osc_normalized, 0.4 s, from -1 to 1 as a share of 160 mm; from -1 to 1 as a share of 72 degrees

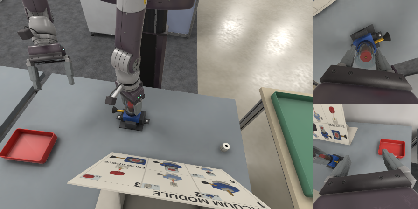R 474 -219 1027, 74 31 -61, 39 -92 0, 94. L 455 33 928, 0 0 -100, -58 -81 0, 58. Base. Camera 800 145 1449, -58 -3 -82, -13 99 6

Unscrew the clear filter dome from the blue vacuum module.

[0.000, 0.000, 0.000, 0.000, 0.000, 0.000, -1.00, 0.004, -0.002, 0.002, 0.001, 0.002, -0.488, -0.24, 0.000, 0.000, 0.000]
